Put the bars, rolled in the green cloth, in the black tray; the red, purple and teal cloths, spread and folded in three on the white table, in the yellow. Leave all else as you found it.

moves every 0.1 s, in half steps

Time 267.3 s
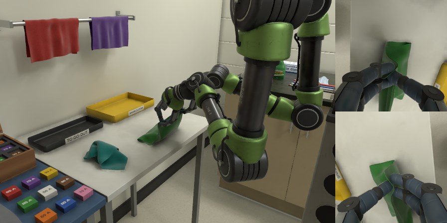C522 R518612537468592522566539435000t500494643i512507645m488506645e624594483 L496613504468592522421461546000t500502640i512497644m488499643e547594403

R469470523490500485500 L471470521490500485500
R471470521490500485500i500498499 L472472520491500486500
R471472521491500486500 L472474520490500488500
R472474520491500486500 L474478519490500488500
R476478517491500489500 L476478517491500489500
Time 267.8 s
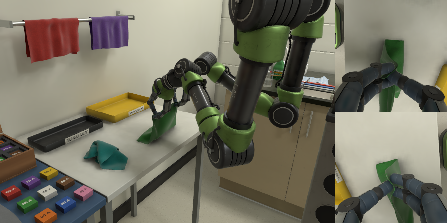C522 R511606542478596515569527433000t500494643i512507645m488506645e607594490 L490607509478596515417473549000t500502640i512497644m488499643e542592416

R479482515492500491500 L481482515494500489500
R486486511495500494500 L486486511
R492490506 L491490505497500497500
R497492503 L497494503499500498500
hold
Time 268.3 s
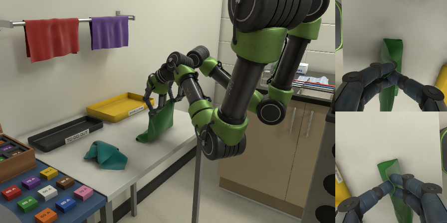C522 R508603544482598512571521432000t500494643i512507645m488506645e599594494 L486605511483598512416479550000t500502640i512497644m488499643e539591423

hold
hold
hold
hold
hold
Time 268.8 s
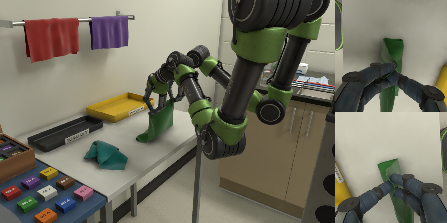C522 R508603545482598512571521432000t500494643i512507645m488506645e599594494 L486605511483598512416479550000t500502640i512497644m488499643e539590423

L502498496
hold
hold
hold
hold
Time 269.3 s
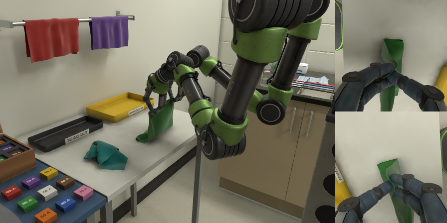C522 R508603545482598512571521432000t500494643i512507645m488506645e599594494 L487605511483598512416479550000t500502640i512497644m488499643e539591423

hold
hold
hold
R491502505500500497500 L493502504499500498500
R477506513499498496500 L482504512497498497500
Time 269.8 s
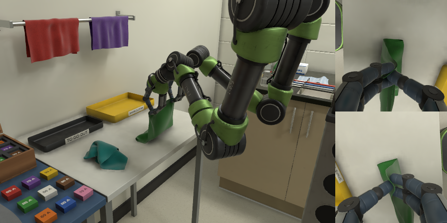C522 R508603545483598512571521432000t500494643i512507645m488506645e598594494 L486605511483598512416479550000t500502640i512497644m488499643e539590423

R460514527498498494500 L467508522498498494500
R448520537495498494500 L456512531496498493500
R440524541494498492500 L451516535496498493500
R442526540494498492500 L450518533495498494500
R450528533496498493500 L454524532495498494500
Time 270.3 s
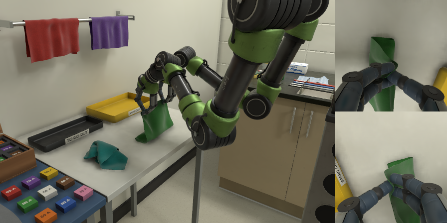C522 R497608552488599508573514433000t500494643i512507645m488506645e587591500 L477608518488599508414485549000t500502640i512497644m488499643e533587431

R457532530498500494500 L457528527495500494500
R463536525496500495500 L462536526496500493500
R465540523496500495500 L465540523498500494500
R468542521496500495500 L468544521498500494500
R471542518496500495500 L473544517496500495500
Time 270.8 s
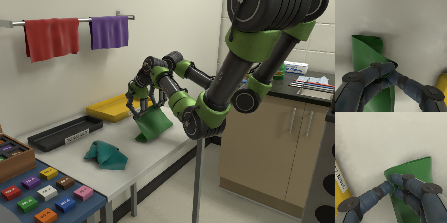C522 R488617558493600505573508433000t500494643i512507645m488506645e578587505 L469616524493600505413492549000t500502640i512497644m488499643e527582438

R476544515495500494500 L476546515496500495500
R480544514495500494500 L479544512498500494500
R485544510498500494500 L483544511498500494500
R488542507498500494500 L488542507498500494500
R493538504 L493538504496500495500
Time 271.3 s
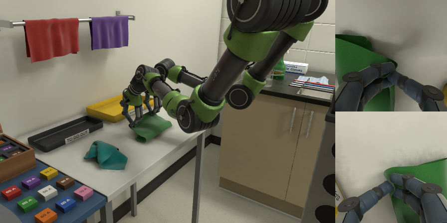C522 R484627562498600501574502432000t500494643i512507645m488506645e573584508 L464626527498600502413497549000t500502640i512497644m488499643e523579442

R498534501497500497500 L499536498
R503528497 L502528499499500498500
R503522497 L503522497499500498500
hold
R502506499500500500500
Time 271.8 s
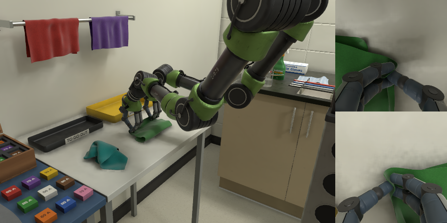C522 R483633562500600500574500432000t500494643i512507645m488506645e573584509 L464633527500600500413500550000t500502640i512497644m488499643e522578443

hold
hold
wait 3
L499500498
R499498498t500500501i500501500m500499500 L497500500t500488494i500511494m500508496
R496498501t500495502i500504501m500504501 L496498501t500501501i500500499m500497501
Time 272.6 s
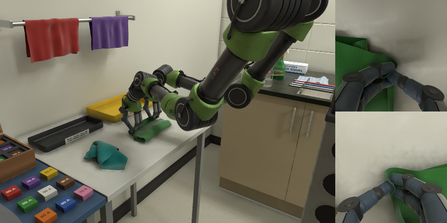C522 R483633562500600500574500432000t500494643i512507645m488506645e572584509 L464633527500600500413500550000t500502640i512497644m488499643e522578443

R493498504t500491502i500507501m500508501 L494498502t500512505i500490503m500488504
R491498505t500489502i500508501m500510501 L491498505t500515505i500487502m500487503
R489498506t500494501i500505501m500506501 L489498506t500515505i500489502m500490502
R488498507t500494500i500506500m500506500 L488498507t500510502i500491501m500492501
R485498510t500496500i500505500m500504500 L485498510t500504500i500496500
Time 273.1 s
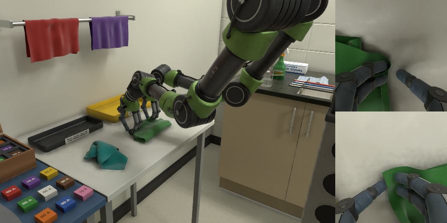C522 R481633563500600500574500432014t500484646i512515646m488515647e570582510 L461633529500600500413500550016t500518646i512484647m488486646e521577445

R479498515t500495500i500505500m500505500 L476498515t500503499i500496500m500494500
R470494520t500496500i500504500m500504500 L470496520501500502500t500502499i500497500
R468494521501500502500t500496500i500505500m500505500 L467492522t500504500i500496500m500495500
R471490518503500503500t500496500m500504500 L471492518503500503500t500504500i500496500m500495500
R485486510503500503500 L480484511t500505500i500495500m500495500
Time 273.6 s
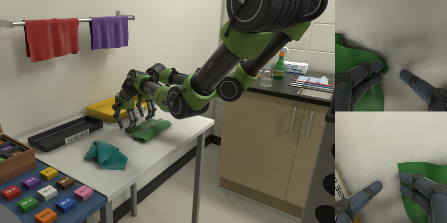C522 R475633567499600500574501432027t500477645i512522646m488522646e564578513 L455632533499600500413499550027t500523645i512478647m488479647e516571450

R497478505504500505500t500497500i500503500m500503500 L493478504503500503500t500504500m500496500
R509466505504502505500m500502500 L503466500503500503500t500505500i500495500m500495500
R518458509505502506500m500502500 L510456502504500505500t500504500i500496500m500496500
R521450514504504507500 L513450503t500505500i500495500m500494500
R524446517504504507500t500499500i500501500m500501500 L514450504503500503500i500496500m500496500
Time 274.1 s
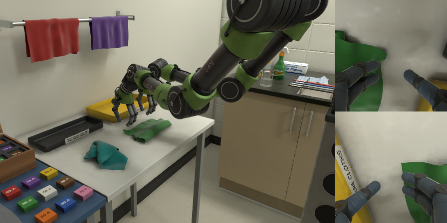C522 R476626570495600503573506432033t500474646i512525646m488525647e567580513 L455625534497600502413496549040t500529645i512472647m488472647e517572450

R527448517504504507500m500501500 L515458506t500505500i500494500m500494500
R530452514506504508500t500499500i500501500m500501500 L518466506i500496500m500496500
R535458515508506509500t500499500 L525476505t500506500i500494500m500494500
R543462511506506511500t500499500i500501500m500501500 L531484503t500504500i500496500m500496500
R551466512507506512500 L541488503t500506500i500494500m500494500
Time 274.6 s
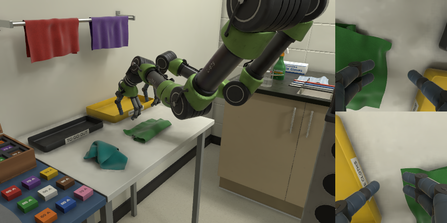C522 R483616574489599508569513429036t500473646i512526646m488526647e573583512 L459619536496600503413495549054t500536645i512465647m488465647e519572450

R559468512509508514500t500499500i500501500m500501500 L548492502499498498500t500504500i500496500m500496500
R563470508510508515500i500501500m500501500 L555492504t500506500i500494500m500494500
R566470505508508516500t500499500i500502500m500501500 L558492502497498497500t500504500i500496500m500496500
R567470502508508516500i500501500m500501500 L560492500t500506500i500493500m500494500
R564470499508508516500t500499500i500501500m500501500 L558496499t500504500i500496500m500496500
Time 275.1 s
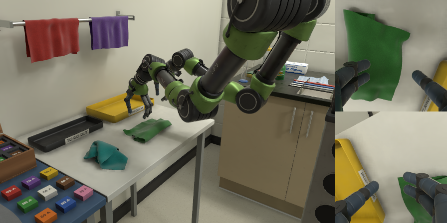C522 R496609576478596515563526427038t500472646i512527646m488527647e585589507 L471617537497600502413497548067t500543645i512458647m488458647e524575449

R557470494510508518500m500501500 L556496498499498498500t500506500i500494500m500493500
R552468488510508518500 L550498498t500504500i500497500m500496500
R549466484511508520500 L546504496497498497500t500506500i500494500m500494500
R545464479513508523500 L542512494t500504500i500496500m500497500
R544462475515506524500 L542518494499498496500t500506500i500494500m500494500
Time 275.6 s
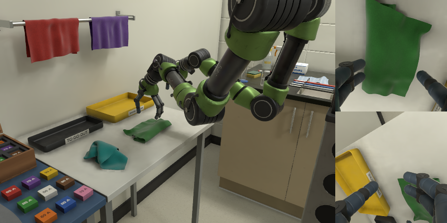C522 R507602574465591524554540426039t500471646i512528646m488528647e598593498 L482618537498600501412498547082t500550645i512451647m488451647e529577448

R541462474515506524500 L539524494t500504500m500496500
R535468479512504521500 L532524495t500506500i500494500m500494500
R526476484508504516500 L523520494499498498500t500504500
R515486490506502511500
L506504498
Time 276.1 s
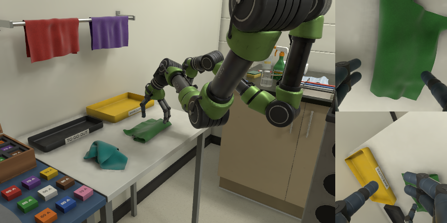C522 R514596571453582532544553428039t500471646i512528646m488528647e609595490 L488622536500600500411500546095t500557646i512445647m488445647e531579447

hold
hold
L500498497
hold
L500506497
L500518497500502500500
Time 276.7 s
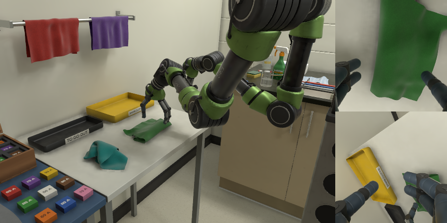C522 R514596571453582533544554428039t500471646i512528646m488528647e609595489 L488623536500600500411500546095t500557646i512444647m488444647e532579447

L500532497
L500544500
L500548500501502502500
L500544500t500499500
L500530497t500496500i500503500m500503500
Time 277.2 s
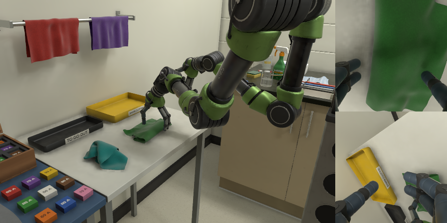C522 R514596571453582533544554428039t500471646i512528646m488528647e609595489 L488632536500600500412500547095t500557646i512444647m488444647e532579446

L500518497t500499500i500499500m500500499
Lt500496500i500503500m500503500
Lt500501500i500500499m500499500
hold
Lt500499500i500502500m500502500
Lt500495500m500504500
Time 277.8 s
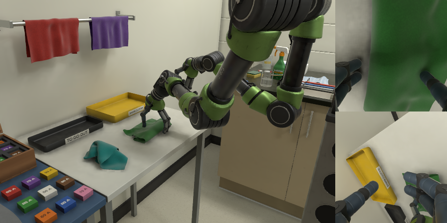C522 R514596571453582533544554428039t500471646i512528646m488528647e609595489 L488634536500600500412500547091t500554646i512447646m488446647e532579446

Lt500497500i500504500m500503500
Lt500498500i500503500m500502500
Lt500494500i500507500m500505500
Lt500499500i500501500m500501500
Lt500495500i500504500m500504500
Lt500499500i500501500m500502500
Lt500497500i500503500m500504500
Lt500497500i500503500
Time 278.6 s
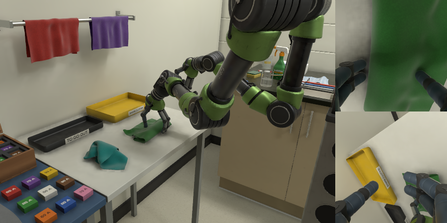C522 R514596571453582533544554428039t500471646i512528646m488528647e609595489 L488634536500600500412500547076t500547646i512454646m488453646e532579446

Lt500493500i500506500m500505500
Lt500498500i500502500m500502500
Lt500498500i500503500m500503500
Li500501500
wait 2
Lt500492500i500508500m500508500
Lt500488500i500512500m500512500
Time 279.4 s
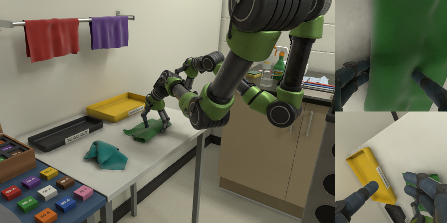C522 R514596571453582533544554428039t500471646i512528646m488528647e609595489 L488634536500600500412500547062t500540646i512461646m488460647e532579446

Lt500488500i500512500m500512500
Lt500488500i500512500m500512500
Lt500488500i500512500m500512500
Lt500500499i500512500m500512500
Lt500495498i500503499m500503499
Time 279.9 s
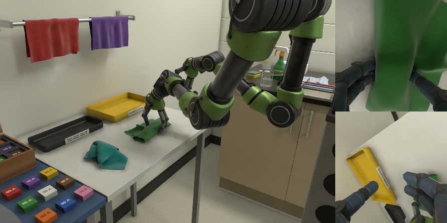C522 R514596571453582533544554428039t500471646i512528646m488528647e609595489 L488634536500600500412500547048t500535646i512470648m488471648e532579446

L500502497t500489497i500507498m500507498
Lt500482496i500508497m500508497
Li500510498m500510498
Li500510498m500510498
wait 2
L500496497
L500490497
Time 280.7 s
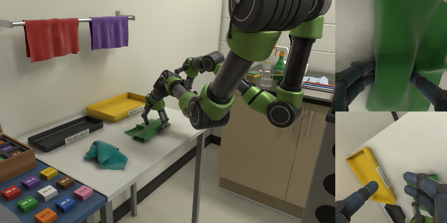C522 R514596571453582533544554428039t500471646i512528646m488528647e609595490 L488634536500600500412500547047t500533645i512469647m488470647e532579446

L500482497
L500474500
L497468500500502500500
L496466498m500509498
L489460496500504500500t500496500i500503500m500504500
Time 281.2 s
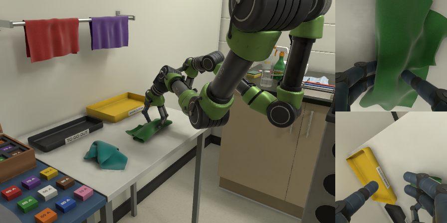C522 R514596571453582533544554428039t500471646i512528646m488528647e609595489 L488629536500600500412500548028t500522643i512476645m488476646e531579446

L483448498500504500500t500499501i500501500m500502500
L477442498500506500500t500499501i500502500m500502500
L477442498500506500500t500501502i500501501m500501501
L482454497500506500500t500499502i500503501m500503501
L489472499t500499501i500503501m500503501
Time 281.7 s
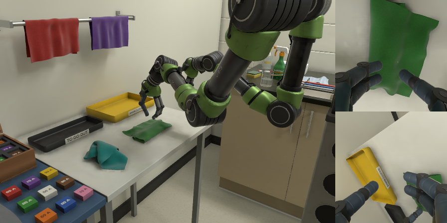C522 R514596571453582533544554428039t500471646i512528646m488528647e609595489 L483618536500600500414500551025t500521645i512478646m488479646e529577448

L495488497t500499500i500501500m500501500
Lt500494498i500504499m500504499
Lt500499500i500501500m500501500
Lt500496499i500503499m500503499
Lt500494498i500506498m500506498
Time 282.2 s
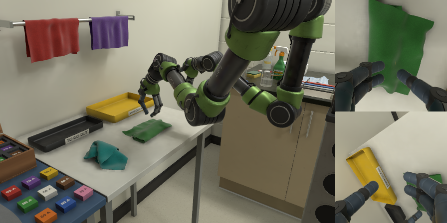C522 R514596571453582533544554428039t500471646i512528646m488528647e609595489 L482617536500600500415500552017t500517645i512482646m488483646e529577448

Lt500505501i500496501m500496501
L502500499i500495501m500494501
L503500497t500509502
L503502497t500507500i500494500m500494500
L506502498500498500500t500504500i500496500
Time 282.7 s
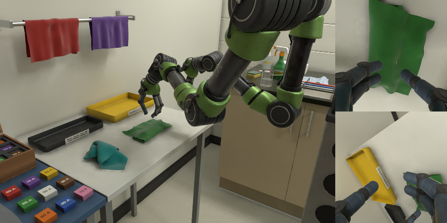C522 R514596571453582533544554428039t500471646i512528646m488528647e609595489 L483617536500600500415500552030t500524645i512477646m488477646e529577448

L506504498499498498500t500506500i500494500m500494500
L507506496t500504500
L507508496499498498500t500506500i500494500m500494500
L510508497i500496500m500496500
L510508497500498497500t500506500i500494500m500494500
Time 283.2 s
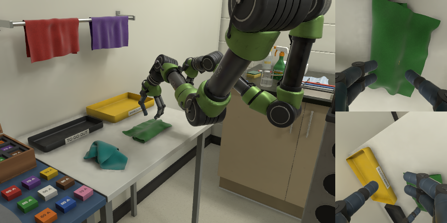C522 R514596571453582533544554428039t500471646i512528646m488528647e609595489 L484619536501600499414501551044t500531645i512470647m488470647e529577448

L509510495t500504500i500496500m500496500
L507510496500498500500t500506500i500494500m500494500
L507512496500498500500t500504500i500496500m500496500
L507510496t500506500i500494500m500494500
L507510496t500504500i500496500m500496500
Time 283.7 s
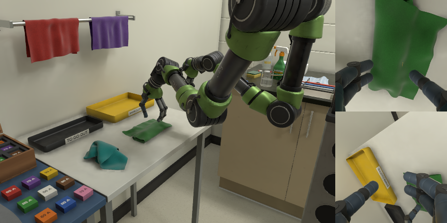C522 R514596571453582533544554428039t500471646i512528646m488528647e609595489 L486621536502600499413502550058t500538645i512463647m488463646e530578447

L506510498t500506500i500494500m500494500
L505512496t500503500i500496500m500496500
L505514496t500505500i500494500m500494500
L505514496i500496500m500496500
L503514497t500505500i500495500m500495500
